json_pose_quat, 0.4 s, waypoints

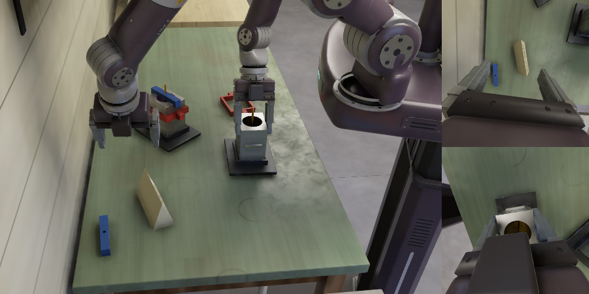R 286 44 110, -11 36 -93, 96 29 0, 66. L 502 302 218, 10 -36 -93, -96 -27 0, 94. Base. Camera 182 1009 767, 15 -79 -60, -98 -21 3
{"right": {"position": [0.286, 0.044, 0.110], "rotation": [0.154, -0.585, -0.788, -0.111], "gripper": 0.066}, "left": {"position": [0.502, 0.302, 0.218], "rotation": [0.115, 0.782, -0.594, 0.149], "gripper": 0.094}, "base": [0.000, 0.000, 0.000]}

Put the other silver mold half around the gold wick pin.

{"right": {"position": [0.286, 0.044, 0.109], "rotation": [0.155, -0.585, -0.788, -0.112], "gripper": 0.083}, "left": {"position": [0.501, 0.302, 0.218]}}
